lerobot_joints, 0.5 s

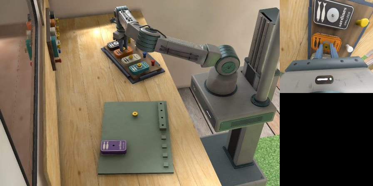R joints 10 72 -78 81 71 82 149, 475 -443 67, 0 0 -100, -84 -55 0, 22. Torso joints 489. Base. Camera 767 1180 1174, -17 -73 -66, -97 24 -1
{"j1.pos": 9.7, "j2.pos": 71.7, "j3.pos": -78.2, "j4.pos": 81.1, "j5.pos": 70.7, "j6.pos": 81.9, "j7.pos": 149.3, "grip.pos": 20, "t1.pos": 488.9, "forward.pos": 0.0, "left.pos": 0.0, "turn_left.pos": 0.0}

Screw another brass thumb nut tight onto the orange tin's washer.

{"j1.pos": 9.5, "j2.pos": 72.6, "j3.pos": -79.2, "j4.pos": 81.1, "j5.pos": 72.2, "j6.pos": 83.1, "j7.pos": 165.9, "grip.pos": 17, "t1.pos": 489.3, "forward.pos": -0.1, "left.pos": 0.0, "turn_left.pos": 0.0}
